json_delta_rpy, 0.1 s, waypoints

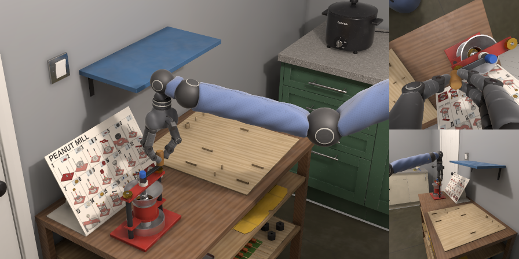R 1058 -314 1043, 5 5 -100, 84 54 7, 11, tips 0 -18 175, 15 15 177, -15 17 178. Base. Camera 760 1350 2129, 9 -86 -51, -99 -10 -1

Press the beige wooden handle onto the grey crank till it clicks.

{"arm": {"position": {"x": -0.6, "y": 0.8, "z": 4.8}, "rotation": {"roll": -0.1, "pitch": 0.1, "yaw": 0.0}, "grip": 0.00, "thumb": {"thumb_x": 0.0, "thumb_y": 30.7, "thumb_z": -16.1}, "index": {"index_x": 0.0, "index_y": -23.0, "index_z": -10.3}, "middle": {"middle_x": 0.0, "middle_y": -27.0, "middle_z": -12.2}}, "base": {"forward": -0.1, "left": 0.0, "turn_left": 0.0}}
